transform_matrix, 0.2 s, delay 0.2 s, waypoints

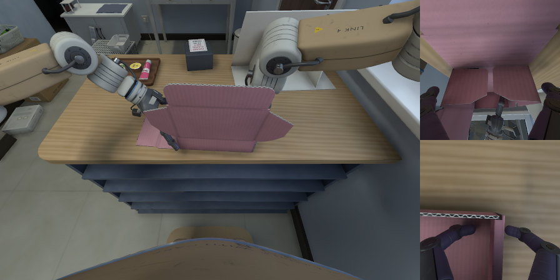R 493 -130 866, 29 -1 -96, -5 -100 0, 47, tips 0 -32 130, 0 32 131. L 454 86 900, -4 -68 -73, 100 -5 0, 126, tips 0 95 132, 0 -95 133. Base. Head 0 54. Camera 99 1 1310, 58 0 -82, 0 -100 0
right matrix: 0.954 -0.054 0.294 0.493 -0.052 -0.999 -0.013 -0.130 0.294 -0.003 -0.956 0.866; gripper: 0.047; thumb: 0.000 -0.032 0.130; index: 0.000 0.032 0.131
left matrix: 0.039 0.999 -0.037 0.454 0.729 -0.053 -0.682 0.086 -0.683 -0.001 -0.730 0.900; gripper: 0.126; thumb: 0.000 0.095 0.132; index: 0.000 -0.095 0.133
base: 0.000 0.000 0.000
head: -0.001 0.951

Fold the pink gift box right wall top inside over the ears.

right matrix: 0.998 -0.054 0.027 0.491 -0.054 -0.999 0.001 -0.123 0.027 -0.003 -1.000 0.866; gripper: 0.049; thumb: 0.000 -0.033 0.130
left matrix: 0.045 0.998 -0.041 0.459 0.806 -0.060 -0.588 0.131 -0.590 -0.007 -0.808 0.943; thumb: 0.000 0.096 0.131; index: 0.000 -0.096 0.132
base: 0.000 -0.001 0.000
